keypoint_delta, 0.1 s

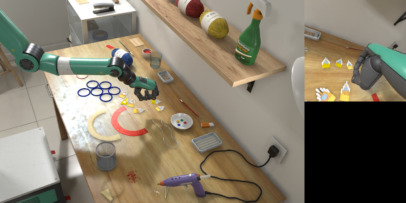R 41 1003 1117, 13 99 3, 99 -13 3, 0, tips 24 49 134, 28 65 136, 9 56 79. Camera 1823, 4 67 74, 100 -6 0

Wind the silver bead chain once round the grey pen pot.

R497462465520499495520495492t501508495i501492496m500500500
